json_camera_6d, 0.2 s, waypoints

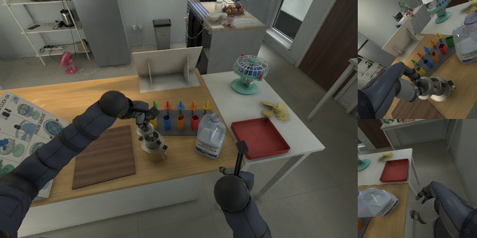R 167 173 589, -24 1 97, 94 26 23, 18, tips 15 24 124, 15 70 126, 6 44 74, -10 40 66, -21 39 59. L -134 20 669, 0 67 74, -20 72 -66, 10, tips 15 -34 124, 23 -60 126, 7 -58 125, -10 -43 56, -22 -42 51. Base. Head 10 48. Camera 1622, 0 -67 -74
{"right": {"position": [0.167, 0.173, 0.589], "rotation": [0.253, -0.965, 0.073, 0.938, 0.263, 0.227], "gripper": 0.018, "thumb": [0.015, 0.024, 0.124], "index": [0.015, 0.070, 0.126], "middle": [0.006, 0.044, 0.074], "ring": [-0.010, 0.040, 0.066], "little": [-0.021, 0.039, 0.059]}, "left": {"position": [-0.134, 0.020, 0.669], "rotation": [0.979, 0.151, -0.134, -0.202, 0.723, -0.660], "gripper": 0.010, "thumb": [0.015, -0.034, 0.124], "index": [0.023, -0.060, 0.126], "middle": [0.007, -0.058, 0.125], "ring": [-0.010, -0.043, 0.056], "little": [-0.022, -0.042, 0.051]}, "base": [0.000, 0.000, 0.000], "head": [0.173, 0.837]}

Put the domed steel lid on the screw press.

{"right": {"position": [0.167, 0.173, 0.589], "rotation": [0.253, -0.965, 0.072, 0.938, 0.263, 0.227], "gripper": 0.017, "thumb": [0.015, 0.023, 0.124], "index": [0.015, 0.069, 0.126], "middle": [0.006, 0.044, 0.074], "ring": [-0.010, 0.040, 0.066], "little": [-0.022, 0.039, 0.059]}, "left": {"position": [-0.117, 0.028, 0.683], "rotation": [0.975, 0.167, -0.147, -0.223, 0.724, -0.652], "gripper": 0.000, "thumb": [0.016, -0.044, 0.121], "index": [0.022, -0.052, 0.123], "middle": [0.006, -0.055, 0.124], "ring": [-0.010, -0.043, 0.055], "little": [-0.022, -0.042, 0.051]}, "base": [0.000, 0.000, 0.000], "head": [0.172, 0.838]}
